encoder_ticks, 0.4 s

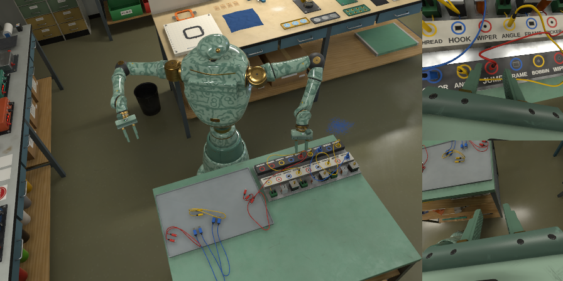R joints 97 92 -92 116 -92 54 -31, 461 -379 241, 57 41 -71, 58 -82 -1, 40. L joints 61 116 -102 128 38 -25 69, 278 521 75, 56 9 -83, 17 -99 1, 40. Torso joints 390. Base. Camera 1516 438 1640, -61 -21 -77, -22 97 -9
3146,3097,1003,3367,996,2665,1700,40,2739,3367,892,3501,2477,1768,2832,40,390,0,0,2048

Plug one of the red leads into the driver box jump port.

3145,3096,1001,3365,997,2663,1700,40,2590,3467,1124,3595,2741,1772,2775,40,390,0,0,2048
